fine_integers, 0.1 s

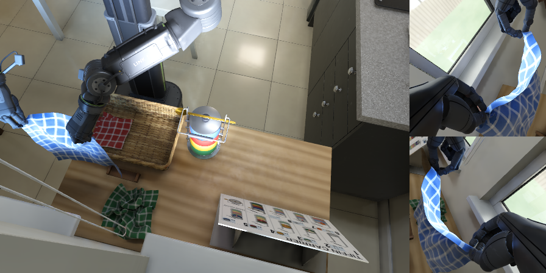R 583 -35 356, 4 2 -100, 86 51 4, 0, tips 13 36 102, 20 48 104, 5 48 104, -8 36 47, -19 35 43. L 586 158 356, 4 -2 -100, -88 48 -4, 0, tips 13 -37 102, 20 -47 104, 5 -47 104, -9 -36 47, -18 -35 43. Base. Camera 839 524 1069, -42 -5 -91, -22 97 4
58258,-3465,35573,15430,27089,531,0,1314,3588,10180,1960,4849,10399,540,4822,10365,-829,3585,4696,-1878,3532,4275,58603,15776,35592,-15879,26835,-549,0,1319,-3652,10222,1968,-4712,10411,516,-4666,10369,-879,-3578,4668,-1828,-3490,4293,0,0,0

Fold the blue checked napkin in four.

57347,-3994,37454,15584,27099,521,0,1344,3862,10078,1936,4767,10376,534,4782,10330,-847,3545,4738,-1788,3505,4307,57339,16380,37566,-15685,27004,-405,0,1317,-3989,10104,1900,-4525,10381,508,-4506,10291,-898,-3601,4635,-1769,-3409,4359,3,-5,-3
